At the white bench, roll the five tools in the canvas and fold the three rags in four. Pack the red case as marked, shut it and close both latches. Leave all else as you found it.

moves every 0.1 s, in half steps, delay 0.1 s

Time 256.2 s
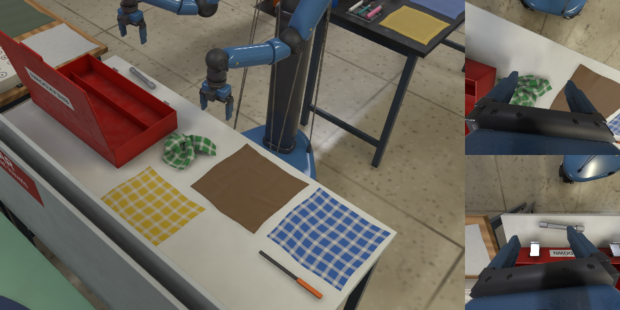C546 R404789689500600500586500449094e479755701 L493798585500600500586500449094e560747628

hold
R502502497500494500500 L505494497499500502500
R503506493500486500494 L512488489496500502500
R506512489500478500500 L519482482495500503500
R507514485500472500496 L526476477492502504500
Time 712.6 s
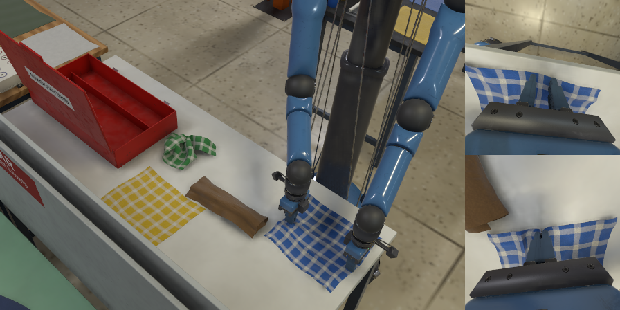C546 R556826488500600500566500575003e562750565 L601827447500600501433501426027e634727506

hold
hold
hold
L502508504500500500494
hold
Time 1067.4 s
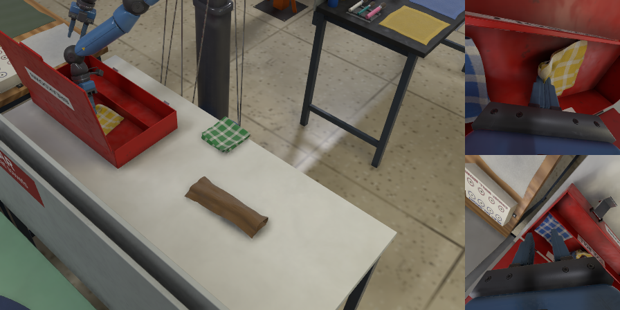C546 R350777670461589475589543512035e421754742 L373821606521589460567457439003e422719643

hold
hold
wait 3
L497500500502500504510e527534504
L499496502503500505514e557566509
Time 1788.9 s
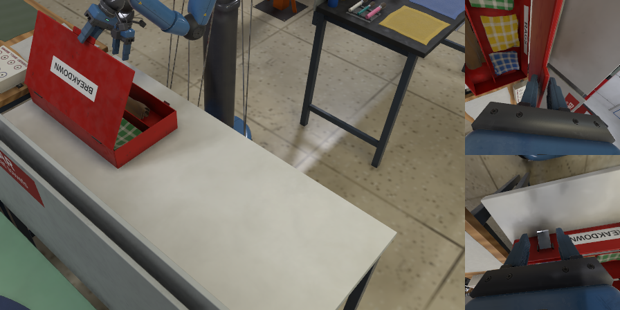C546 R389806681480596478574500433054e431750768 L380740607436573474449435444022e469749650

L529522531493500505500
L529524531493500505500
L529526531493500505500
L529526531495500506496
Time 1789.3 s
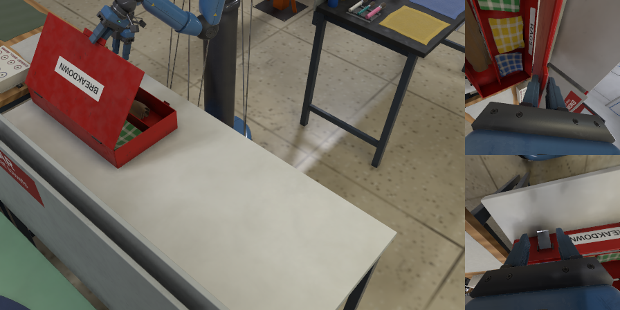C546 R389806681480596479574500433054e431750768 L387745614434569470452430447019e481753658

L528528530495500506500
L526530528493500505500
L526532528493502505500
L524532527496502505500
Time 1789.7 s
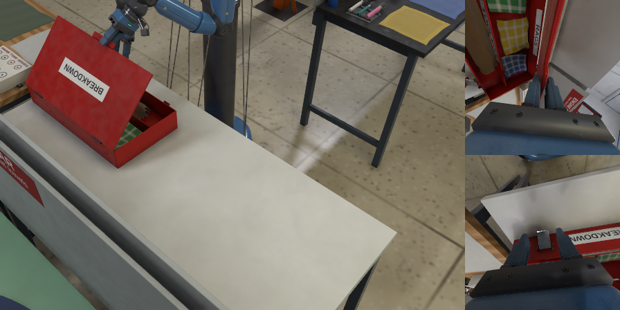C546 R389806681480596479574500433054e431750768 L393752621431564467455426450015e495755665

L523534526495500503500
L524534524493500505500
L521534522495500506500
L518532519496500505500
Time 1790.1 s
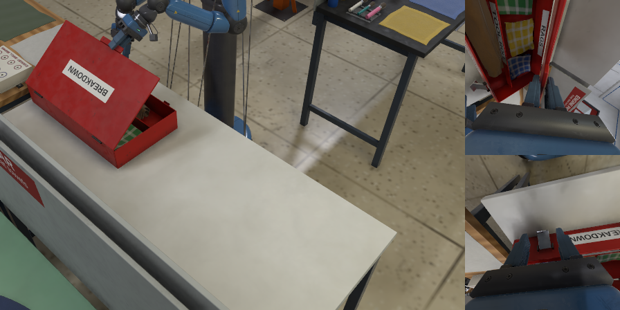C546 R389806681480596479574500433054e431750768 L398760627428560465457422453015e509755670

L515526517496500502500
L511520512496500502500
L505510507
L502502501
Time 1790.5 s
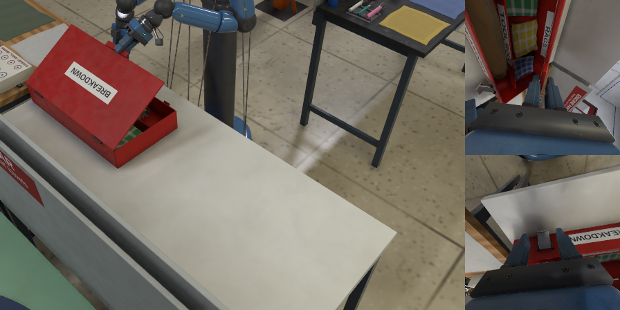C546 R389806681480596479574500433054e431750768 L401765630427558464459420456015e518753672

hold
hold
L503508502499500502500
L507518508498500503503
L511528512496500505500
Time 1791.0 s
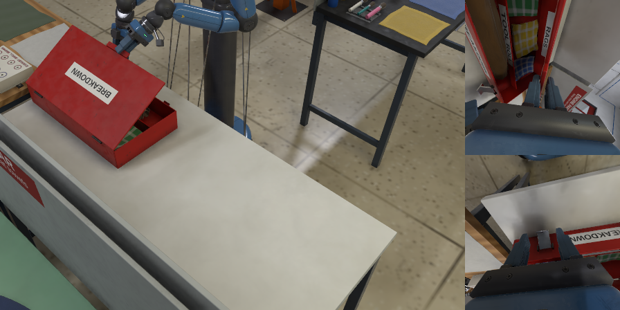C546 R389806681480596478574500433054e431750768 L402767631427557463460420456015e519753673

L514532514496500505500
L513534516495500503500
L513534516495500503500
L513536513496500505500
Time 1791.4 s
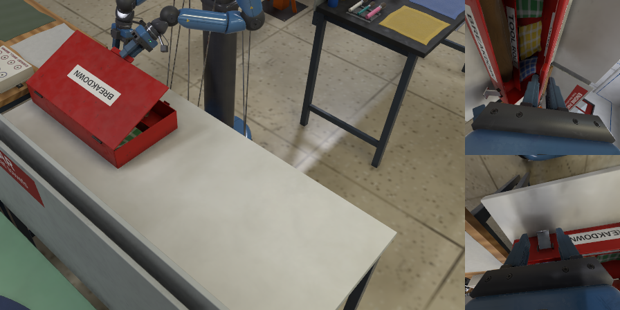C546 R389806681480596479574500433054e431750768 L405774634425553461462417459019e526751673

L511536512495500506500
L511536512493500505500
L511536512495502503500
L510538510498500503500
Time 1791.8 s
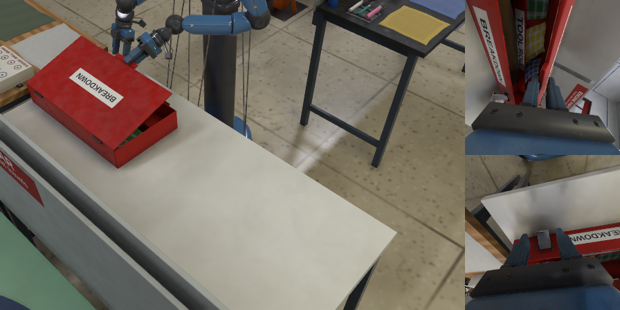C546 R389806681480596479574500433054e431750768 L407783636423549459466414462019e531749672

L510538510495500503503
L508538509495500503500
L507538508496500505500
L505536507496500505500
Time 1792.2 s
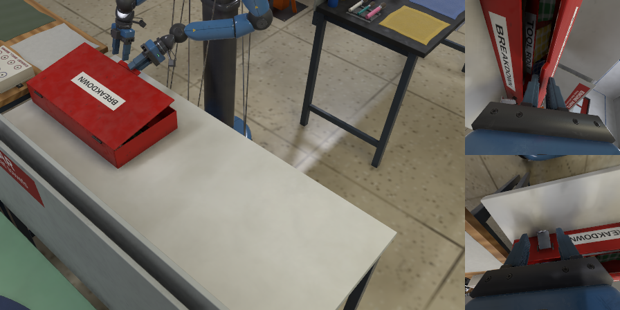C546 R389806681480596479574500433054e431750768 L409792638421545458468412465019e533749670

L506532505495500503500
L505526504
L503520502499500502500
L502510501499500502500
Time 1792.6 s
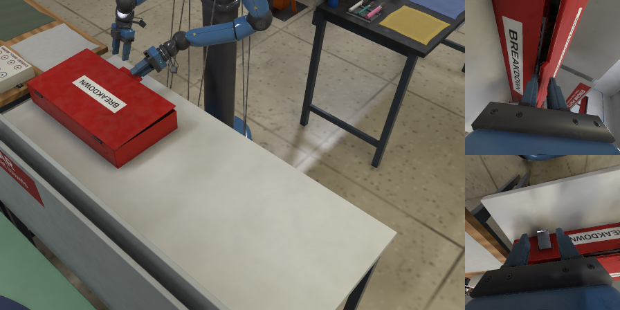C546 R389806681480596479574500433054e431750768 L410799639420542457470410467022e533749669

hold
hold
L502498501
L502502501497500500503
L502506501496500502500
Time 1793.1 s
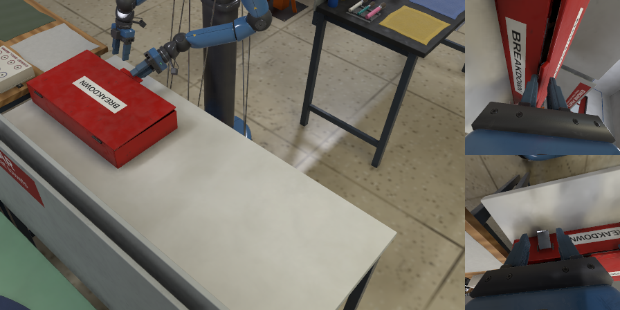C546 R389806681480596479574500433054e431750768 L410800639420541457471410467022e532749669

L503506502496500502505
L503506502
L502508501497498500506
L500508500
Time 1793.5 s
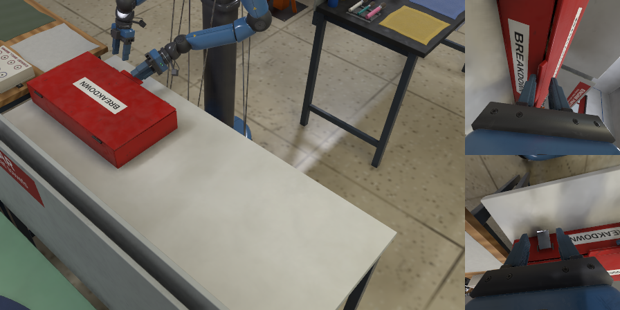C546 R389806681480596479574500433054e431750768 L410801640419540456472409470028e532749668

L502510501500500500504
L500508500
L500506497
hold
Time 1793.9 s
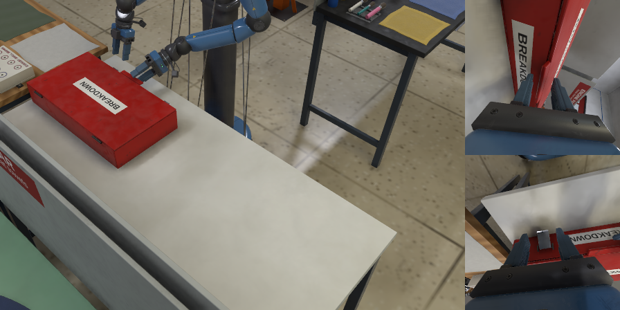C546 R389806681480596478574500433054e431750768 L410803640420539455472409470038e531749668

hold
hold
R495506496496500502500
R492516491495500503497 L500502500
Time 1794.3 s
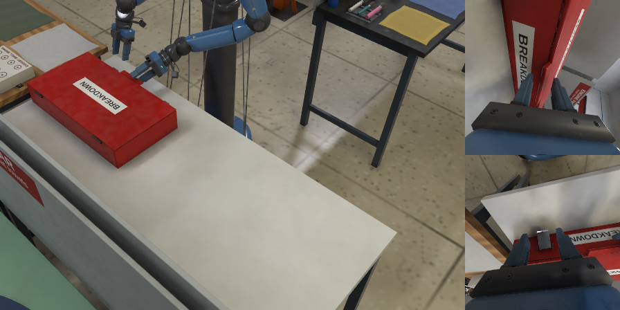C546 R389806681480596478574500433054e431750768 L410804639420539455472409470038e531749668

R489524488493500505500 L500504500
R486528486491500508500 L498504499
R486530486491502508500 L498504499
R486530486491502508497 L498504499
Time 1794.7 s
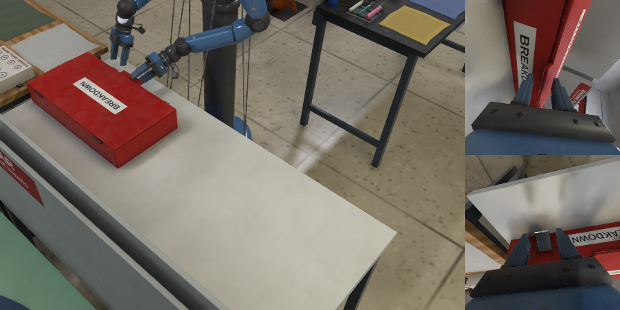C546 R386812678476593473574500433051e431750768 L410805639420539455472409470038e531750668

R487532484492500507500 L498504499
R487532484 L498504499
R487528487498500503500 L498504499
R489526488 L498504499
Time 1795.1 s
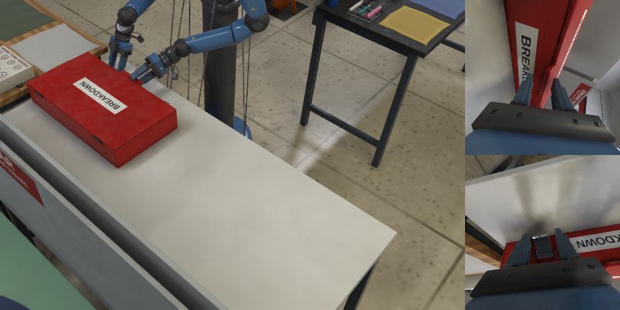C546 R383819675472591469574500433050e430751766 L410806639420539455472409470038e530750668

R492522491499500502500 L498504499
R495516493
R497508498
hold
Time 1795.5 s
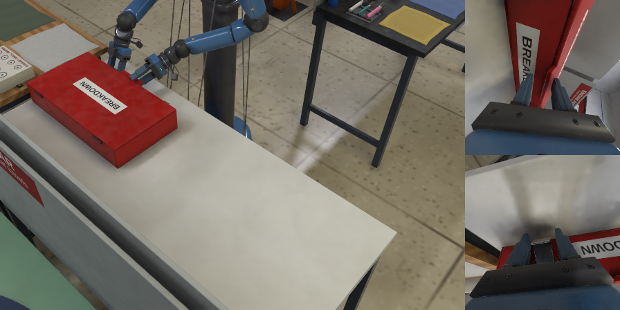C546 R381823673471590468574500433050e429752763 L409806639420539455472409470038e529750668

hold
hold
L500502500502502501500
L500504500
L500506500500500500500
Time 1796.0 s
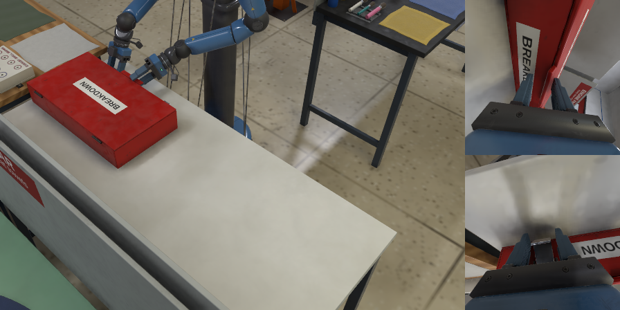C546 R381823673471590468574500433050e429752763 L409806639419539456473409470039e529750668

L500508500
L500510500
L500512500
L498500499500500500500
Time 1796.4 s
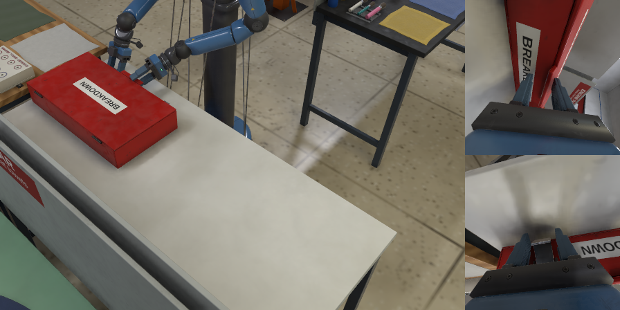C546 R381823673471590468574500433050e429752763 L409806639419538455474408471040e529750668

L500500500501500498500
hold
hold
hold
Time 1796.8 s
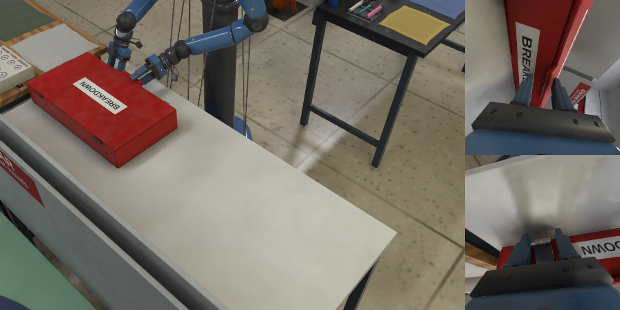C546 R381823673471590468574500433050e429752763 L409806639419538455473408471039e529750668

hold
R500500500500500500497
R500500500500500500497 L500502500503500500500
hold
R500500500500500500497
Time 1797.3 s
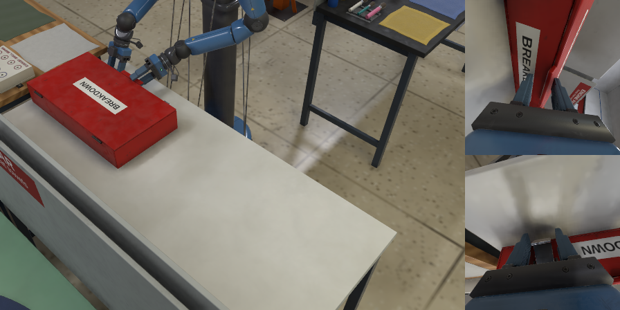C546 R381823673471590468574500433049e429752763 L409806639419538456473408470039e529750668

R500500500500500500497
hold
R500500500500500500497
hold
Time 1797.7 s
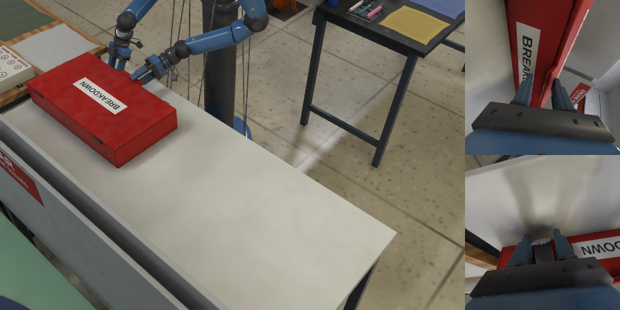C546 R381823673471590468574500433044e429752763 L409806639419538456473408470039e529750668

R500500500500500500497
hold
R498500499500500500497
hold
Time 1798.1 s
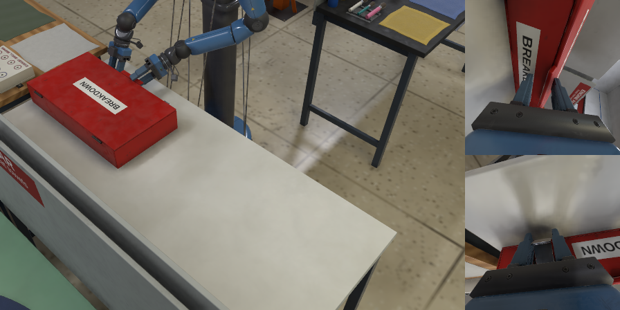C546 R381823673471590468574500433038e429752763 L409806639419538456473408470039e529750668

R501500498500500500497
hold
R502498497500500500497
hold
R502498497500500500497
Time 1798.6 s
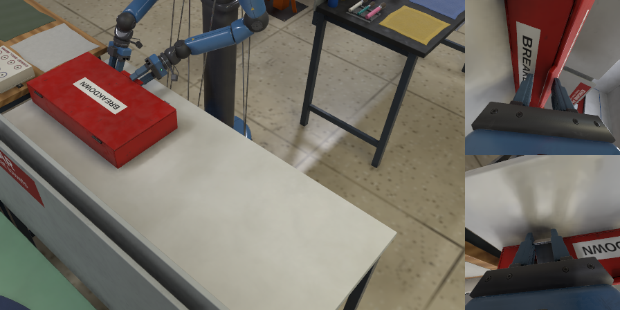C546 R381823673471590468574500433034e429752763 L409806639419538456473408470039e529750668

R502498497498500499497
R502498497498500499497
R502500497500500500497
R502500497500502500497
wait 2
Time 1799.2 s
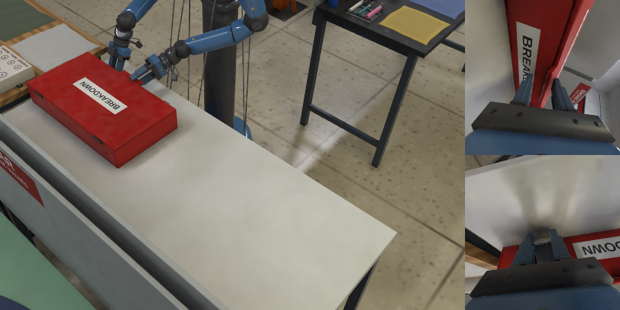C546 R381823673471590468574500433034e430752763 L409806639419538456473408470039e529750668

R503496500
R505492504
R508488506
R508484509
R508484509
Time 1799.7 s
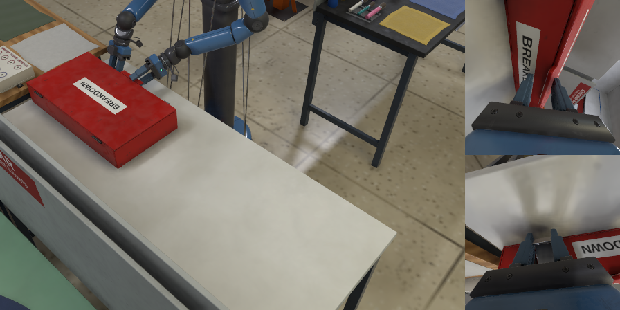C546 R381822674471590468574500433034e430752764 L409806639419538456473408470039e529750668

R507482508
R508482506
R506480505
R506480505
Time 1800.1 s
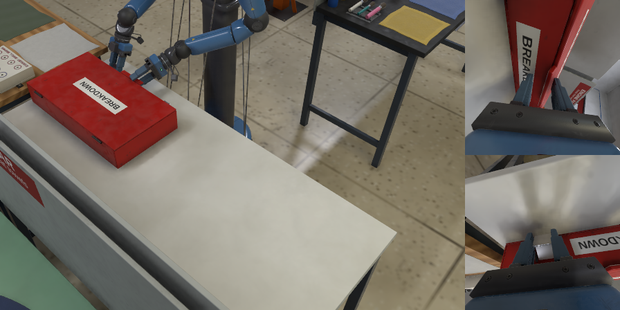C546 R383819675471590468574500433034e431751766 L409806639419538456473408470039e529750668

R505480504
R503480502
R502478501 L502502501
R498478499
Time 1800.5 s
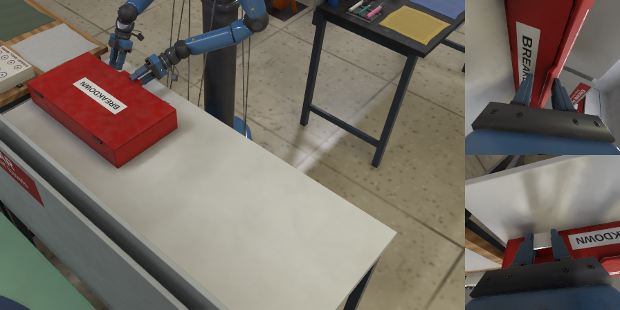C546 R383815676471590468574500433034e431750767 L409806639419538456473408470039e529750668

R497478498
R495478493
R493480492
R492482491
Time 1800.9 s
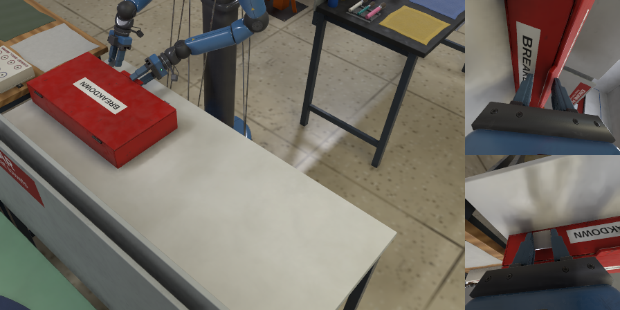C546 R383811675471590469574500433034e431750767 L409806639419538456473408470039e529750668

R492484491 L500502500
R490484490
R489486488
R487488487
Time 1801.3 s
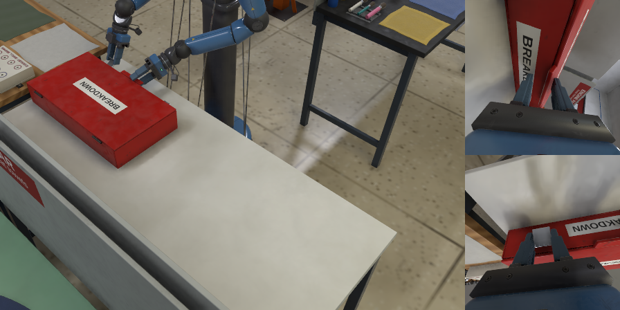C546 R382808674471590468574500433034e431751766 L409806639419538456473408470039e529750668

R487490484
R489494488
R490496490
R493498492497502500500
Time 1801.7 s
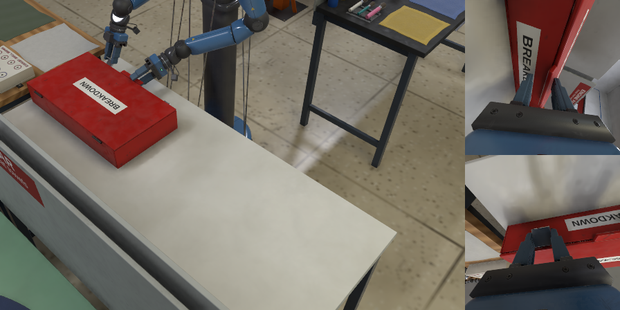C546 R380805672471590469574500433034e430752763 L409806639419538456473408470039e529750668

hold
hold
hold
R494498495
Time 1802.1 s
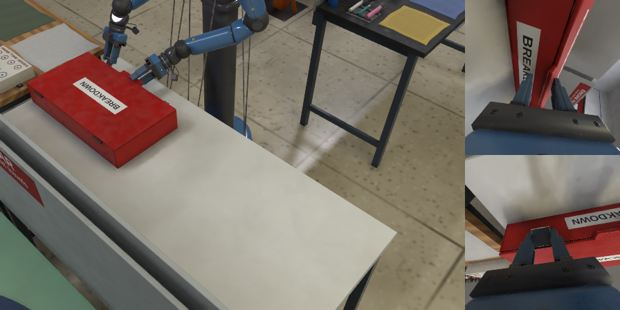C546 R380805672471590469574500433034e430752763 L409806639419538456473408470039e529750668

R493496492
R493496492
R493494492
R493494492
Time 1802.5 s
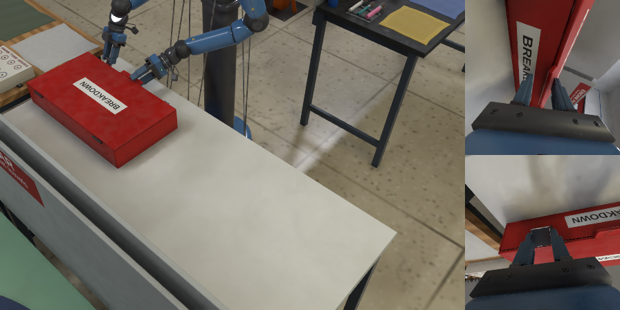C546 R379805671471590469574500432034e429752762 L409806639419538456473408470039e529750668

R493494492
R493494492
R492494494
R492494494
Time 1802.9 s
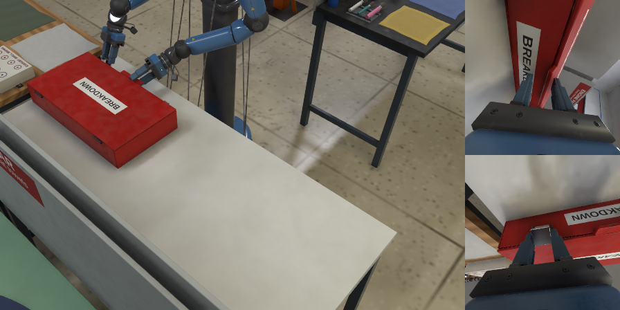C546 R378804670471590469574500433034e429753760 L409806639419538456473408470039e529750668

R492494494496502502500
R491494493
R492494494
R494496495
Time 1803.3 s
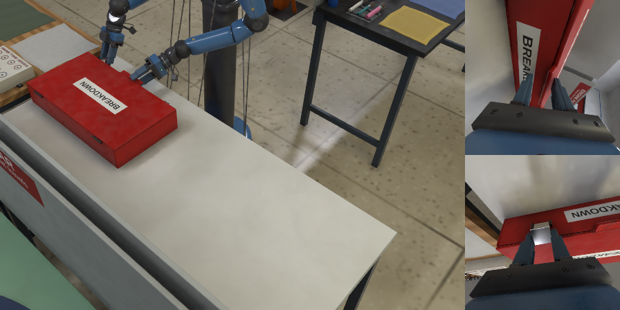C546 R377803669470590468574500432034e429753759 L409806639419538456473408470039e529750668

hold
hold
R500500500500500500500
hold
hold
hold
R500500500500500500512
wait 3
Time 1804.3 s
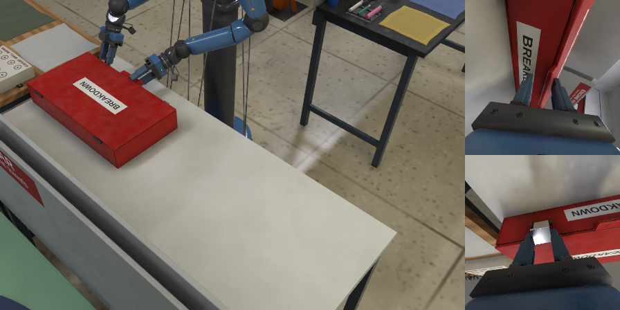C546 R377803668470590468574500433034e429753759 L409806639419538456473408470039e529750668

hold
hold
hold
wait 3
R498500499498500499500
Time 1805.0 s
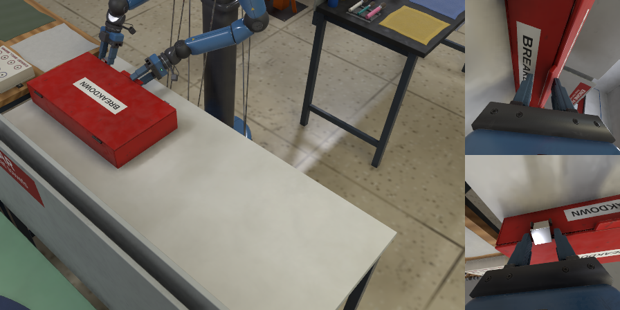C546 R377803668470590468574500433046e429753759 L409806639419538456473408470039e529750668

hold
hold
R502502501
R505502507
R508504512 L500504500
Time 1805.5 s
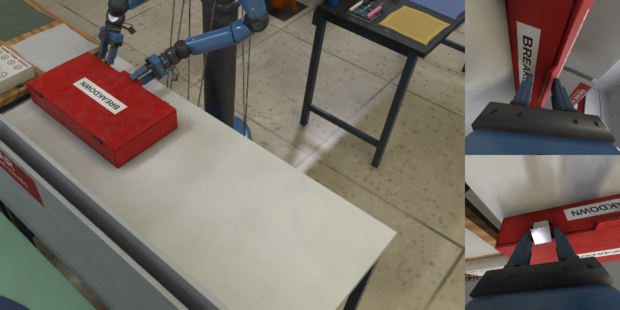C546 R377803668471590467574499433046e429753759 L409806639419538456473408470039e529750668

R512506514502502501500
R515508517
R513506516
R513508516 L500506500
